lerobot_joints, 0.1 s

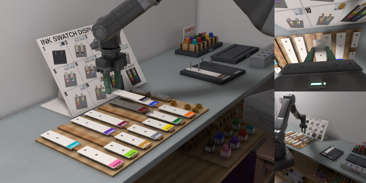R joints -49 58 66 0 55 27, 510 417 85, 0 0 -100, 37 -93 0, 39. Torso joints 466. Base. Camera -627 910 566, 82 -43 -37, -47 -88 -4
{"j1.pos": -48.8, "j2.pos": 58.3, "j3.pos": 66.3, "j4.pos": 0.1, "j5.pos": 55.1, "j6.pos": 26.9, "grip.pos": 35, "t1.pos": 466.5, "forward.pos": 0.0, "left.pos": 0.0, "turn_left.pos": 0.0}

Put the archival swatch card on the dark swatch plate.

{"j1.pos": -44.6, "j2.pos": 55.8, "j3.pos": 70.4, "j4.pos": 0.0, "j5.pos": 53.6, "j6.pos": 22.9, "grip.pos": 26, "t1.pos": 466.4, "forward.pos": 0.1, "left.pos": -0.1, "turn_left.pos": 0.0}
